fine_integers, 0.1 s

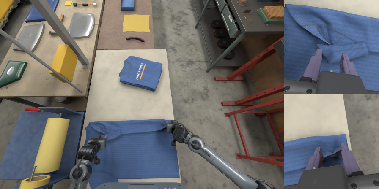R 307 -204 83, 37 0 -93, 1 -100 0, 40. L 213 269 89, 35 0 -94, 1 -100 0, 40. Base. Head 0 69. Camera 216 0 901, 36 0 -93, 0 -100 0
30690,-20387,8337,-30839,-178,-5880,4023,21295,26887,8918,-30901,-99,-5512,3994,0,0,0,-3,12008

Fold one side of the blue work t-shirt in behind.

30839,-20638,8439,-31114,-239,-4052,4023,21680,27030,9155,-31138,-95,-3954,3994,-4,-3,-2,-10,12009
